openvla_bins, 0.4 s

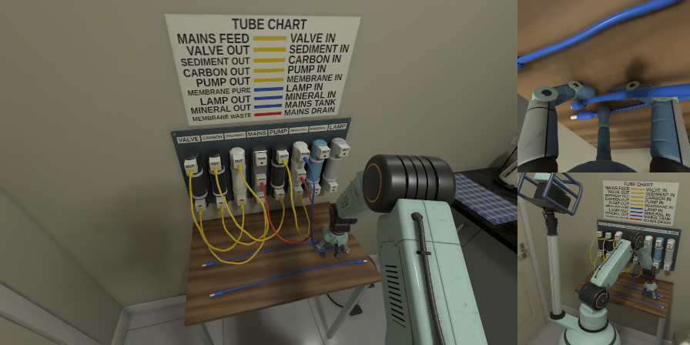R 309 318 831, 10 71 70, -75 -41 52, 27, tips 0 -21 133, 19 11 132, -18 11 132. Base. Head -8 36. Camera 1547, 0 -81 -59

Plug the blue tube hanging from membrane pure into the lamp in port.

138 128 125 114 156 138 51 128 128 128 128 128 129 128 128 128 128 128 128 128 128
